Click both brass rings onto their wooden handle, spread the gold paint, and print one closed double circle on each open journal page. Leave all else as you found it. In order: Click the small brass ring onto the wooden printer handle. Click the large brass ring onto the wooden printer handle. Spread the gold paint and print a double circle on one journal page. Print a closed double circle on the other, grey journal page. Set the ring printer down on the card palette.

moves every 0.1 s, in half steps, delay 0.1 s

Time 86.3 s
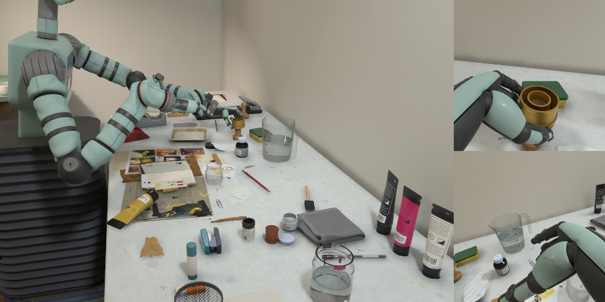C522 R475593562527558577594500466059t513491604i513589604m506536562e395613498 L510627641548563439421501439032t513492605i513431605m505464559e400590676

L494476502497502503500t501481497i502518497m500500499
L494484500
Lt502479497i502520497
Lt502478496i501521496
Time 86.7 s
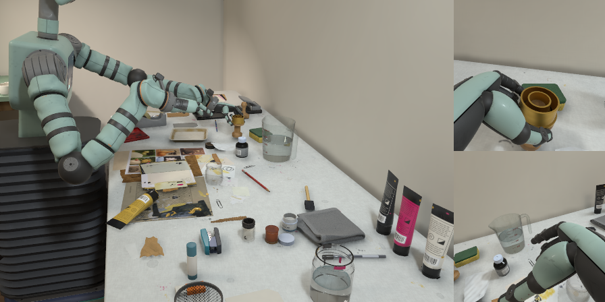C522 R475592562528557577594500466059t513491604i513589604m506536562e395613498 L510625641547563438421499439032t512492605i513431605m505463558e401589678

Lt502476496i501522496
Lt502475496i502523496
Lm500500499
Lt503473495i503525495
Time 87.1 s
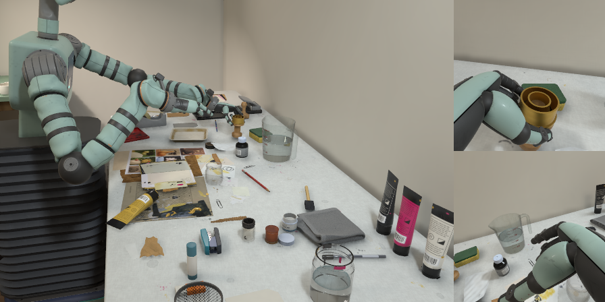C522 R475592562527557577594500466059t513491604i513589604m506536562e395613498 L510625641547563438421499439031t512491605i513431605m505464558e401589678

Lt502472494i502526494
Lt503471494i503527494m500500499
Li503528493
Lt503470493i503529493m500499499
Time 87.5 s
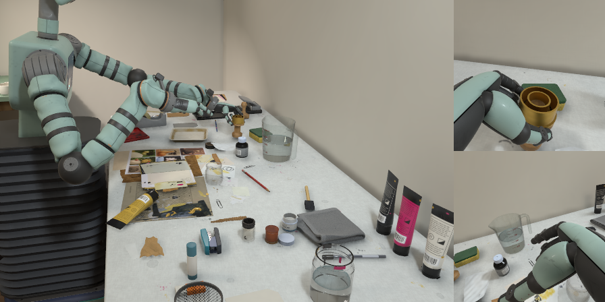C522 R475592562527557577594500466059t513491604i513589604m506536562e395613498 L510625641547563438421499439031t512491605i513431605m506463557e401589678

Lt503469492i502530492m500499499
Lt503468492i503531492m500499498
Lt503467491i504532491
Lt503470493i504529493m500500498
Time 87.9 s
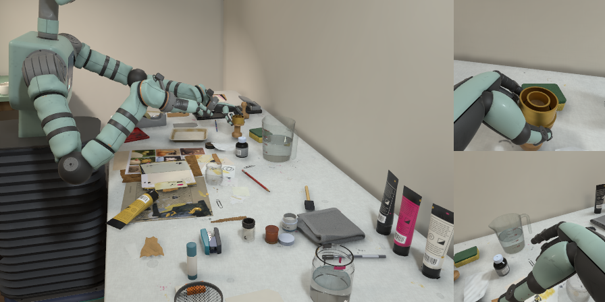C522 R475592562527557577594500466059t513491604i513589604m506536562e395613498 L510625641547563438421499439031t513491605i512431605m505462555e401589678

Lt502475495i503524495
Lt502480497i503520497
Lt502483498i502516498m500500499
Lt501485498i501514498
hold
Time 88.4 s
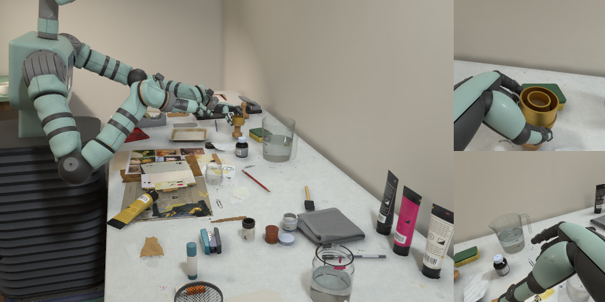C522 R475592562527557577594500466059t513491604i513589604m506536562e395613498 L510625641547563438421499439032t513491605i513431605m506462553e401589678

Lt502478497i502521497
Lt503469493i504531492
Lt503461488i505539487
Li505538487
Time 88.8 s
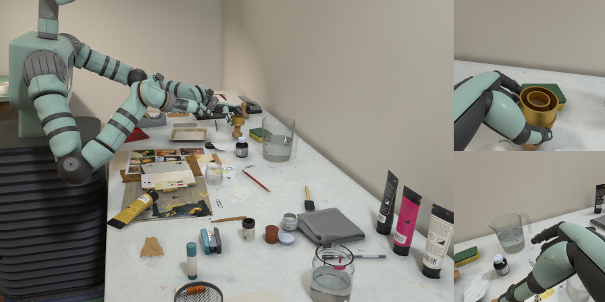C522 R475592562527557577594500466059t513491604i513589604m506536562e395613498 L510625641547563438421499439031t513491604i513431605m506462553e401589678

Lt504461488
Lt505464490i503535489
Lt504470493i504529493
Lt502478496i502522496
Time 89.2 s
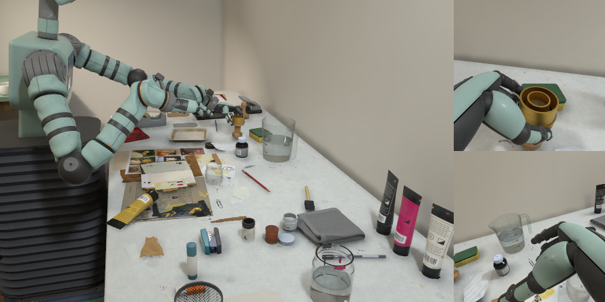C522 R475592562527557577594500466059t513491604i513589604m506536562e395613498 L510625641547563438421499439031t513491605i515431605m506462553e401589678

Lt502483498i499517498
Lt502487499i500513499
Lt502489499i501511499
Lt502485498i502514498
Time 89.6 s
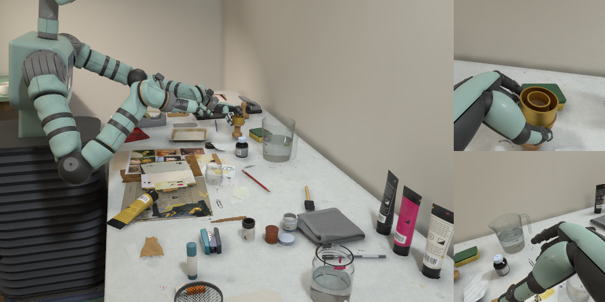C522 R475592562527557577594500466059t513491604i513589604m506536562e395613498 L510625641547563438421499439032t513492605i512431605m506462553e401589678

Lt502475496i502524496m500500501
Lt503462489i504537488
Lt504453482i506545481
Lt505455483i504544482
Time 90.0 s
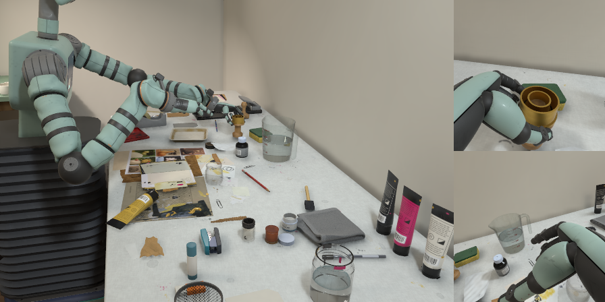C522 R475592562527557577594500466059t513491604i513589604m506536562e395613498 L510625641547563438421499439031t511490604i518432606m506462554e401589678

Li501543482m500500499
Lt508460487i503539486
Lt505467491i503532491
Lt503475495i503525495m500499498
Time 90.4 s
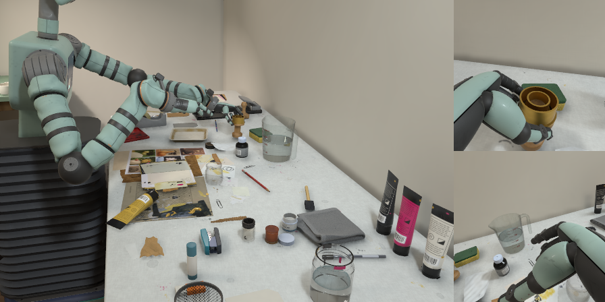C522 R475592562527557577594500466059t513491604i513589604m506536562e395613498 L510625641547563438421499439031t514490605i512431605m506462553e401589678

Lt500483498i502516498
Lt499492499i501508499m500499498
Lt499494500i501506500m500500501
Lt500492500m500501503
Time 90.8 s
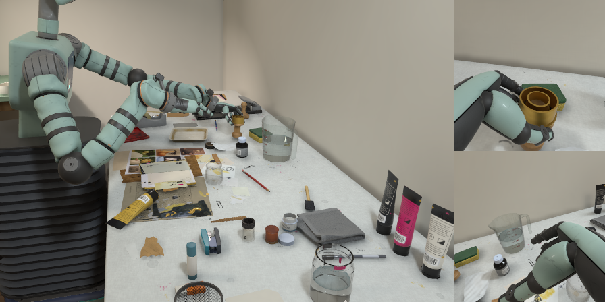C522 R475592562527557577594500466059t513491604i513589604m506536562e395613498 L510625641547563438421499439033t514492605i512430605m506461551e401589678

Lt501487499i502512499m500501504
Lt502475496i503524496m500501503
Lt503460487i505539487
Lt506446474i508551473
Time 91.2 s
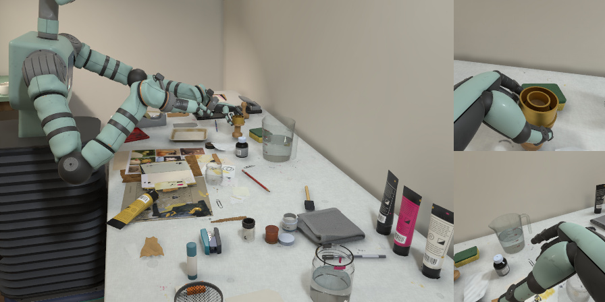C522 R475592562527557577594500466059t513491604i513589604m506536562e395613498 L510625641547563438421499439032t513491605i513431605m506463555e401589678

Lt507445471i509553470m500500499
Lt505450476i507550475m500500498
Lt504459484i507547483
Lt502468489i506542488m500500498
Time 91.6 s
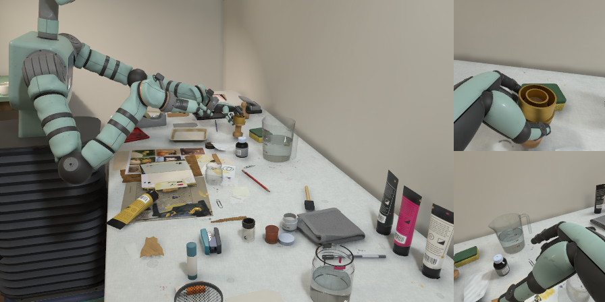C522 R475592562527557577594500466059t513491604i513589604m506536562e395613498 L510625641547563438421499439028t514486604i512427604m506462554e401589678

Lt501475494i504535493m500500498
Lt499483497i504527497m500500498
Lt499488498i503517499m500499498
Lt499494499i503507500m500499498
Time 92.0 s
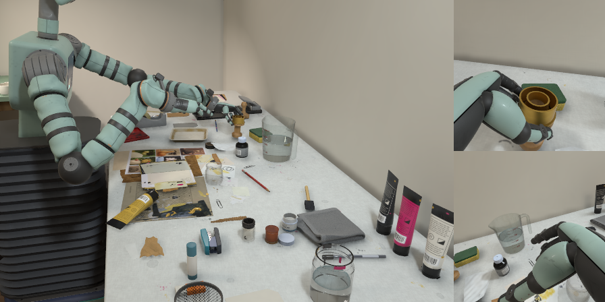C522 R475592562527557577594500466059t513491604i513589604m506536562e395613498 L510625641547563438421499439032t513491605i511431605m506462552e401589678

Lt499494499m500500501
Lt500491500i501509500m500501503
Lt501483498i501517498m500501504
Lt503470494i502529493
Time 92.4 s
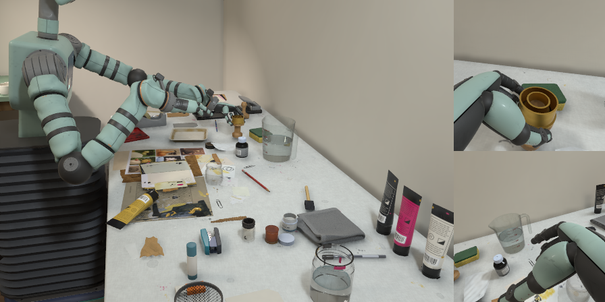C522 R475592562527557577594500466059t513491604i513589604m506536562e395613498 L510625641547563438421499439033t511492604i513430605m506462553e401589678

Lt505456485i505542484
Lt507448477i508549476
Lt506452480i507546479m500500499
Lt506457484i505542483
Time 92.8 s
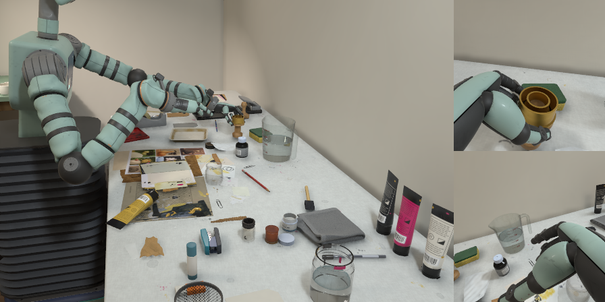C522 R475592562527557577594500466059t513491604i513589604m506536562e395613498 L510625641547563438421499439030t512489604i513431605m506463555e401589678

Lt505466490i504537489m500499498
Lt504474494i503530493
Lt502481497i502522497m500500498
Lt500489499i502513499m500500498
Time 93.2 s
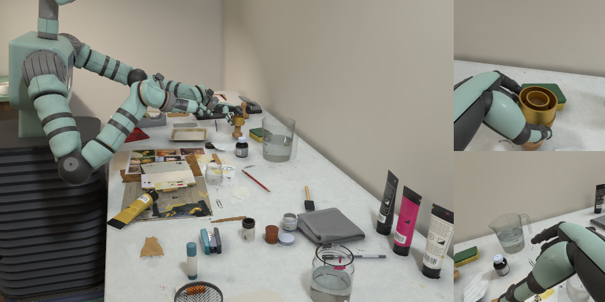C522 R475592562527557577594500466059t513491604i513589604m506536562e395613498 L510625641547563438421499439031t513490605i512430605m506462553e401589678

Lt500496500i501507500
Lt500494500i501507500m500500502
Lt501490499i501510499m500501504
Lt502480498i502518498
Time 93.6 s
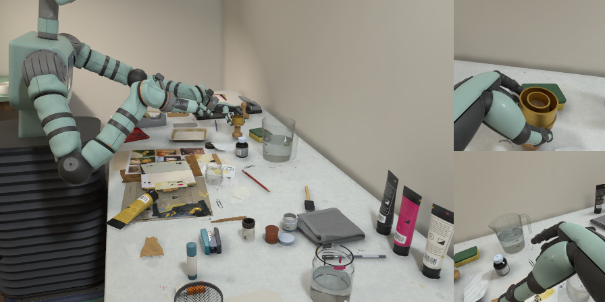C522 R475592562527557577594500466059t513491604i513589604m506536562e395613498 L510625641547563438421499439033t512492605i513430605m506462552e401589678

Lt503467492i503532492
Lt505452482i506545481
Lt507446473i508551472m500500499
Lt506448476i509549476
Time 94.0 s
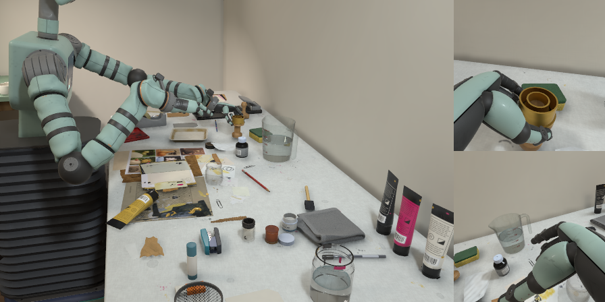C522 R475592562527557577594500466059t513491604i513589604m506536562e395613498 L510625641547563438421499439030t513490605i512431605m506463555e401589678

Lt505456483i507545482m500499498
Lt503466489i505541488
Lt502473493i505534493m500500498
L496498501t501481496i503527496m500500498
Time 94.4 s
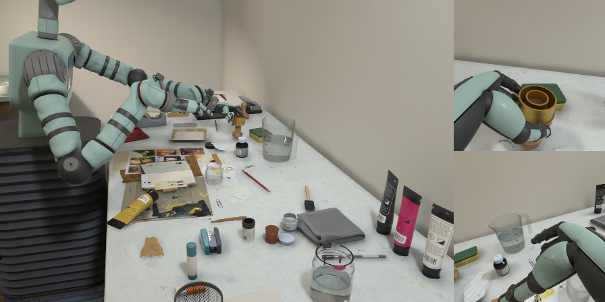C522 R475592562527557577594500466059t513491604i513589604m506536562e395613498 L510625641547563438421499439030t513488605i513429605m506462553e401589678

L496502501t501488498i501518498
L496506501t501495500i499508500m500499498
L496508501t501495500i500506500m500500501
L496506501t501491500i500509500m500501503
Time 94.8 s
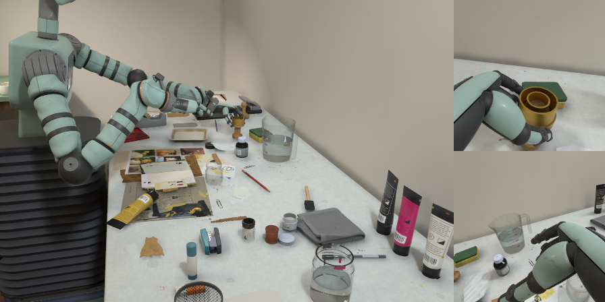C522 R475592562527558577594500466059t513491604i513589604m506536562e395613498 L510627641547563438421499439033t512492605i512430605m506462551e401589677

L496504501t502483498i502516498m500501504
Lt503470493i504529493
Lt505454483i506544482
Lt507444472i508552471
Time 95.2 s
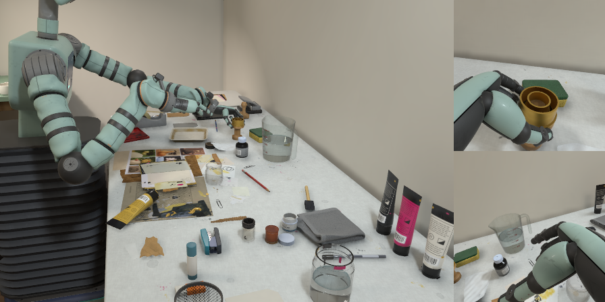C522 R475592562528557577594500466059t513491604i513589604m506536562e395613498 L510628641547563438420499439031t513491605i514431605m506463555e400590676

Lt505448476i506550475m500500499
Lt504455482i506545481m500500498
Lt502465488i505541487
Lt501477495i503528495
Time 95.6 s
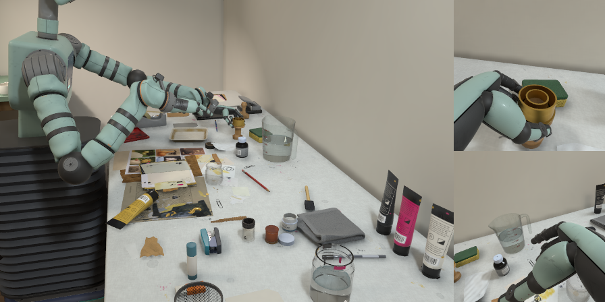C522 R475592562528557577594500466059t513491604i513589604m506536562e395613498 L510628641547563438420499439029t514487604i512429605m506463553e401590676

Lt500493499i500508500m500500501
Lt500499500i499499500
Lt500499500i499498500
Lt501500500i500497500
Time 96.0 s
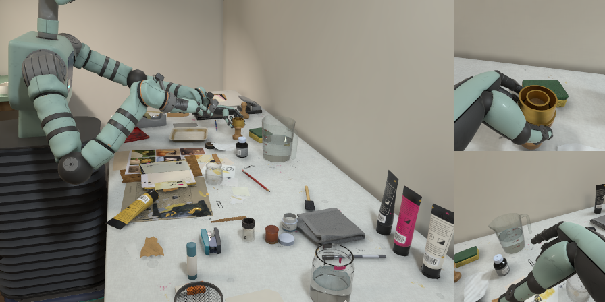C522 R475592562528557577594500466059t513491604i513589604m506536562e395613498 L510628641547563438421499439033t514490604i512428605m506463554e401590676

Lt500500499i500497500
Lt500505499i501494500m500500502
Lt499513499i500491500m500501505
Li500495500m500500505
Lt499505500i500500501m500500502
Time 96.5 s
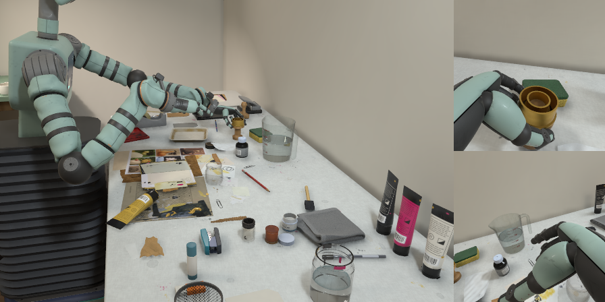C522 R475592562527557577594500466059t513491604i513589604m506536562e395613498 L510628641547563438421499439042t514496604i513420605m506463556e401590676

Lt499499501i500504501m500500503
L498496499t499497501i500504500m500500503
Lm500500504
L496494499m499500504
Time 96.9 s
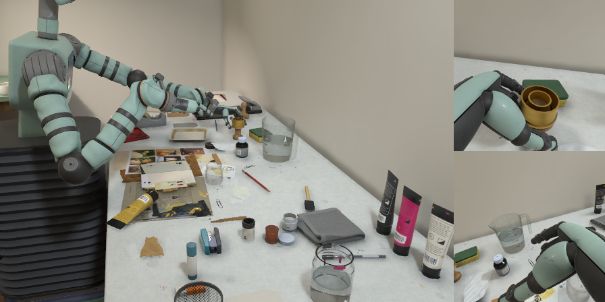C522 R475592562528557577594500466059t513491604i513589604m506536562e395613498 L510628641547563438421499439046t513501604i512422606m506463560e401590676

L496492501m499500504
L496482501
L496472501502500499500
R496496501 L496468501505500503500
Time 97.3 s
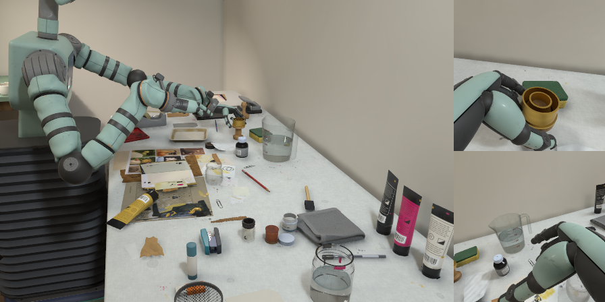C522 R475593562527558577594500466059t513491604i513589604m506536562e395613498 L510626641547563438421499439044t513499605i512423605m505464564e400589677

L496470501510500507500
L498476499518500513500m501500499
L499482496524500518500m501500498
L499488496527500521500
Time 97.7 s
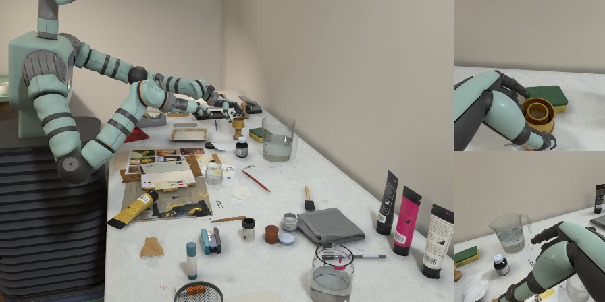C522 R475592562528558577594500466059t513491604i513589604m506536562e395613498 L510621641542572445421500439044t513499605i512423605m505463564e403584677

L499488496527500521500m500500499
L499488496526500519500
L498490499524500518500
L498494499516500512500
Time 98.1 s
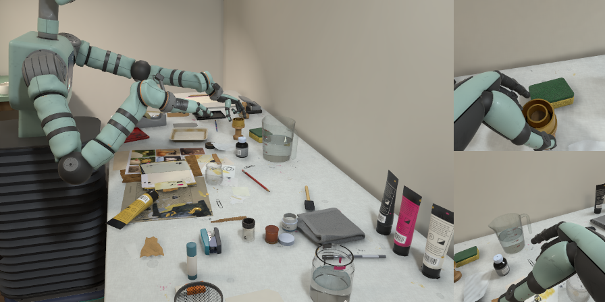C522 R475593562528557577594500466059t513491604i513589604m506536562e395613498 L510620641531586459421500439044t513499605i512423605m505463563e407578671

L498498499508500506500
L496498501
hold
hold
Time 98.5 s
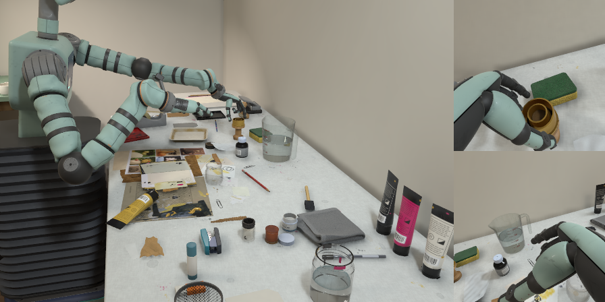C522 R475593562527557577594500466059t513491604i513589604m506536562e395613498 L510620640526591466421500439044t513499605i512423605m505463563e409575667

hold
hold
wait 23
L498502501t500499500i500503500
L501508502t500493500i500508500
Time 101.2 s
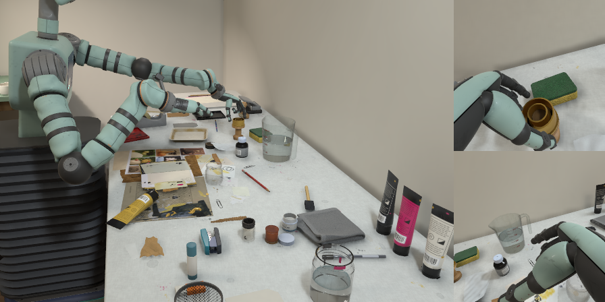C522 R475592562528557577594500466059t513491604i513589604m506536562e395613498 L510620640526591466421500439044t513499605i512423605m505463563e409576667

L501508502t500489500i500512500
L498504501502502499500t500489500i500505500
L496500501t500492500i500505500
L496498501500500500500t501489499i502515498m500500499
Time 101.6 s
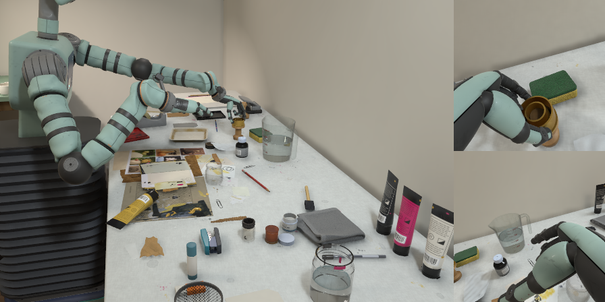C522 R475593562527557577594500466059t513491604i513589604m506536562e395613498 L511622640525591467420500440030t513490605i512431605m505463563e409576665

Lt503467491i505537488m500500497
Lt506450476i508550471
Lt505449475m500500497
Lt505451477i510548474m500500497
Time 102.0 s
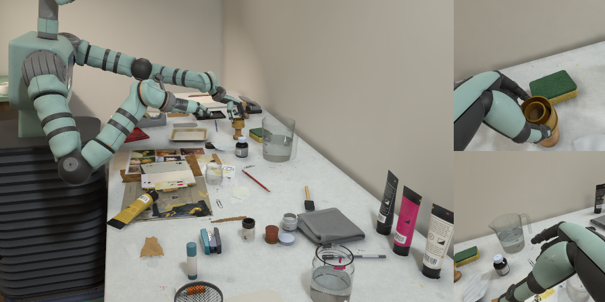C522 R475593562527557577594500466059t513491604i513589604m506536562e395613498 L511622640525591467420500440026t514487605i512434605m505463560e410576664

Lt503460483i507545480
Lt502469489i506541486m500500497
Lt501476493i505534491
Lt500483496i503527495m500500497
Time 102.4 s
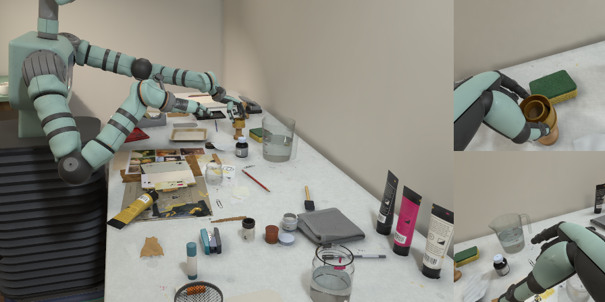C522 R475592562527557577594500466059t513491604i513589604m506536562e395613498 L511622640525591467420500440026t513486604i513433604m505463557e410576664

Lt500489499i500517498
Lt501491500i497511499m500500498
L494496502t501493500i499509499m500499498
Lt502493499i500507499m500499499
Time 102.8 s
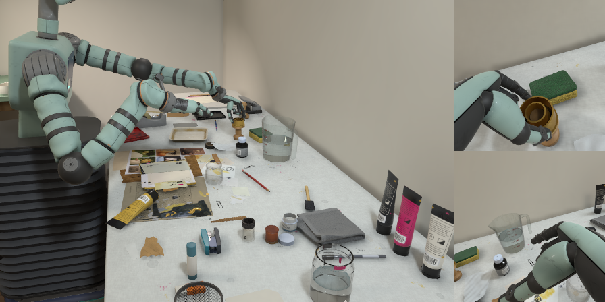C522 R475592562528557577594500466059t513491604i513589604m506536562e395613498 L511622640525591467420500440029t512490605i513434605m505463554e410576664

L494498500t502488498i501512498m500500501
Lt502480497i502520496
Lt502469493i504530491
Lt503464489i505535487
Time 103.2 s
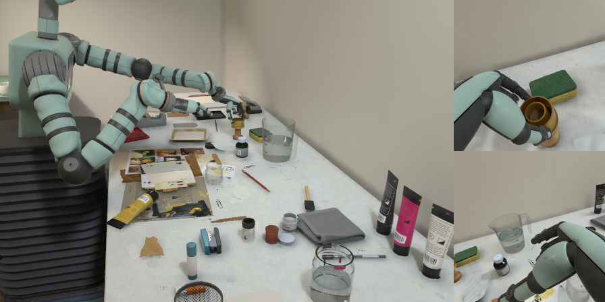C522 R475592562527557577594500466059t513491604i513589604m506536562e395613498 L511622640525591467420500440028t513489604i513435605m505463554e409576665

Lt503465490i505534488m500499499
Lt503468491i504532489
Lt502473494i505528492
Lt501480496i504521495m500500499
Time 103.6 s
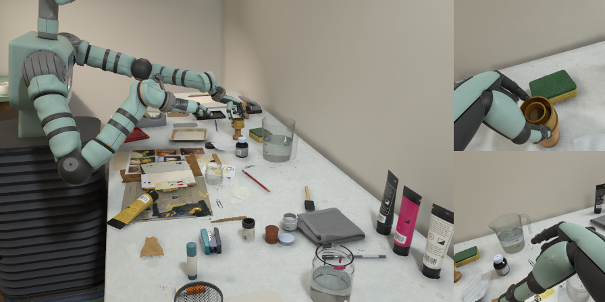C522 R475592562528557577594500466059t513491604i513589604m506536562e395613498 L511622640525591467420500440028t513489605i511435605m505462554e409576665

Lt500485498i503516497
Lt499489499i501513498
Lt499491499i501510499
Lt499491499i501509499
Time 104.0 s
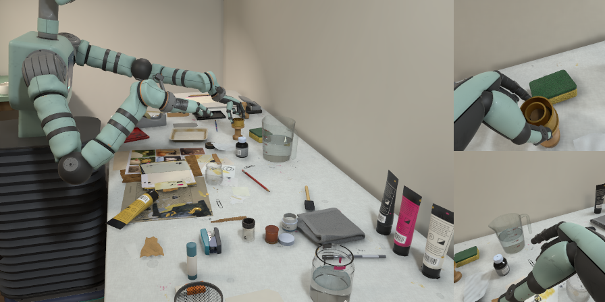C522 R475592562528557577594500466059t513491604i513589604m506536562e395613498 L511622640525591467420500440030t513491605i512435605m505462553e409576665

Lt500486498i502513498m500500501
Lt501478496i502521495
Lt503469493i504530491
Lt503468492i504531490
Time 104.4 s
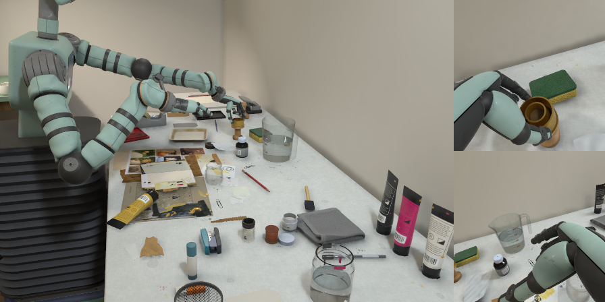C522 R475592562528557577594500466059t513491604i513589604m506536562e395613498 L511622640525591467420500440029t512490604i512435605m505462554e409576665

Lt502469493i503530491m500500499
Lt502472494i502528492
Lt502476495i503524494
Lt501481497i503518496
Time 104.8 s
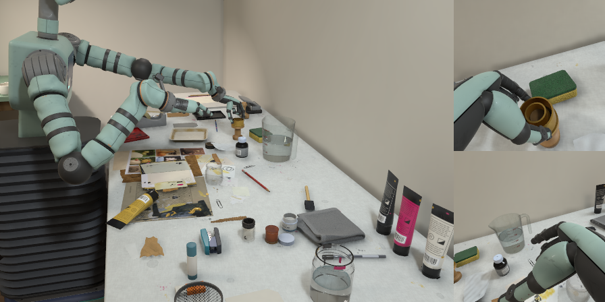C522 R475592562528557577594500466059t513491604i513589604m506536562e395613498 L511622640525591467420500440029t512490605i512436605m505462553e409576665

Lt501486499i501513498
Lt501489499i501510499
Lt501490499i501509499
Lt501487498i502512498
Lt501482497i502518496
Lt502475495i503524494
Lt502471494i503527492
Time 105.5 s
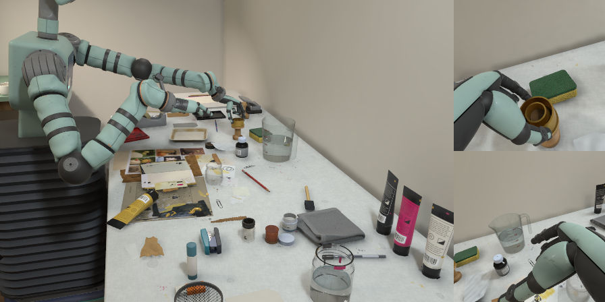C522 R475592562527557577594500466059t513491604i513589604m506536562e395613498 L511622640525591467420500440029t513490604i513435605m505462553e409576665

hold
Lt502473494
Lt502475495i502524493
Lt502478496i502521495
Lt502481497i502519496
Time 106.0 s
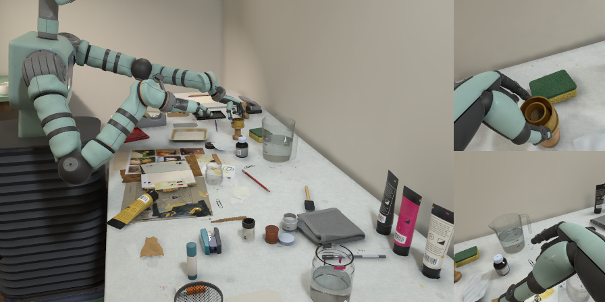C522 R475592562528557577594500466059t513491604i513589604m506536562e395613498 L511622640525591467420500440029t513490605i512436605m505462553e409576665

Lt501484498i502516497
Lt501486498i502514497
Li501514498
Lt501483498i502516497
Lt501477496i502522495
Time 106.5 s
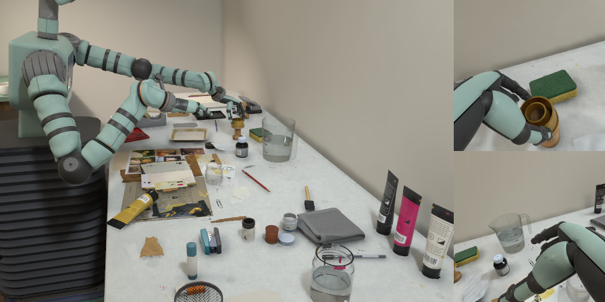C522 R475592562527557577594500466059t513491604i513589604m506536562e395613498 L511622640525591467420500440029t513490604i513435605m505462553e409576665

Lt502473494i503525493
Li503526493
Lt502475495i503525493
Lt501477496i502523494
Lt501479497i501521495
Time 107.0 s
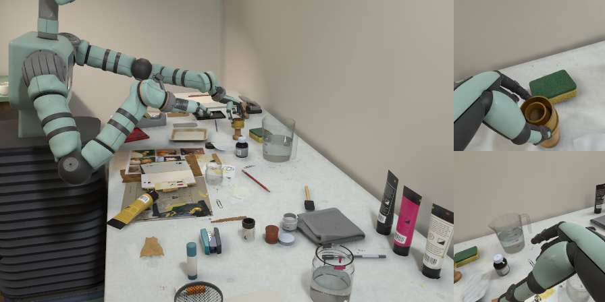C522 R475592562527557577594500466059t513491604i513589604m506536562e395613498 L511622640525591467420500440029t513490604i514435605m505462553e409576665

Lt501482497i501519496
Lt501484498i501516497
Lt501486499i502514498
hold
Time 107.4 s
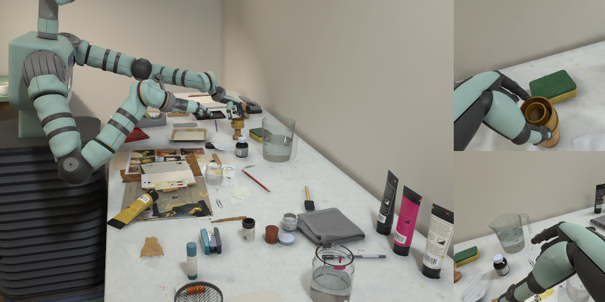C522 R475592562528557577594500466059t513491604i513589604m506536562e395613498 L511622640525591467420500440029t513490605i512435605m505462553e409576665

Lt501482498i502517497
Lt501477496i502522495
Lt501475495i502523494
hold
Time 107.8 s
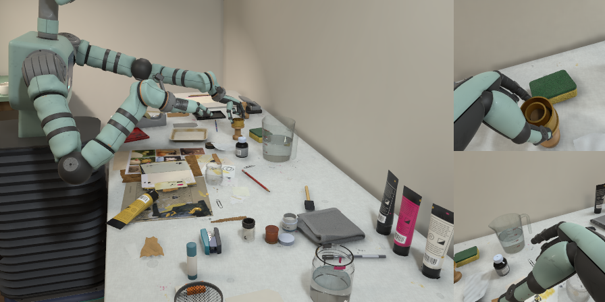C522 R475592562528557577594500466059t513491604i513589604m506536562e395613498 L511622640525591467420500440029t513490605i512435605m505462553e409576665

Lt501478496i503521495
Lt501480497i503519496
Lt501482497i503518496
Lt500483498i502517497
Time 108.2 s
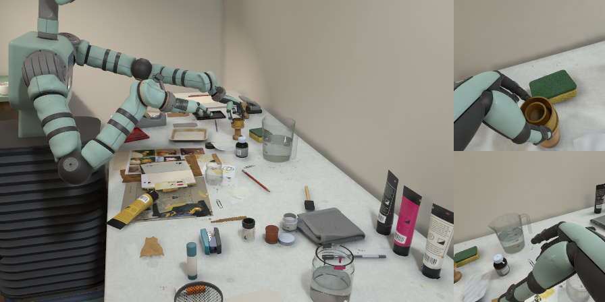C522 R475592562528557577594500466059t513491604i513589604m506536562e395613498 L510622640525591467420500440029t513490605i512435605m505462553e409576665

Lt501477496i503522495m500500501
Lt504459486i506538484
Lt507445471i510550468
Lt507444469i510551466
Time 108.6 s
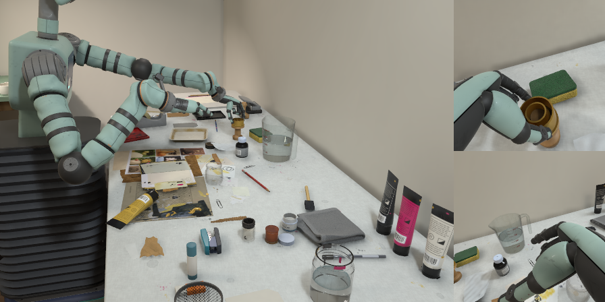C522 R475592562527557577594500466059t513491604i513589604m506536562e395613498 L511622640525591467420500440028t513489605i512436605m505462553e409576665

Li511552465
Lt506450471i512556464m500500499
Lt505455474i512560463
Lt504458476i512562465
